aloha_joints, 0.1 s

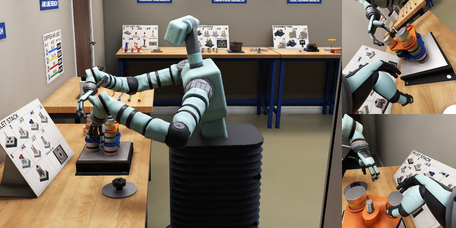R joints 84 19 -43 76 100 -76 53, 534 150 218, -39 42 -82, 73 68 0, 49, tips 12 8 104, 18 70 105, 3 70 105. L joints 30 74 -2 108 125 -91 -2, 479 334 161, 0 0 -100, -55 84 0, 58, tips 12 -4 105, 18 -74 105, 3 -74 105. Torso joints 177. Base. Camera 225 1801 707, -2 -96 -28, -100 2 0
[0.517, 1.296, -0.029, 1.876, 2.173, -1.582, -0.040, 0.72, 0.012, -0.004, 0.105, 0.018, -0.074, 0.105, 0.003, -0.074, 0.105, 1.472, 0.328, -0.750, 1.321, 1.752, -1.334, 0.923, 0.61, 0.012, 0.008, 0.104, 0.018, 0.070, 0.105, 0.003, 0.070, 0.105, 0.177, 0.000, 0.000, 0.000]

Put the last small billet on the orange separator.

[0.520, 1.295, -0.031, 1.877, 2.172, -1.582, -0.038, 0.72, 0.012, -0.004, 0.105, 0.018, -0.075, 0.105, 0.003, -0.075, 0.105, 1.491, 0.392, -0.725, 1.331, 1.820, -1.395, 0.899, 0.61, 0.013, 0.008, 0.104, 0.018, 0.070, 0.105, 0.003, 0.070, 0.105, 0.177, 0.000, 0.000, 0.000]
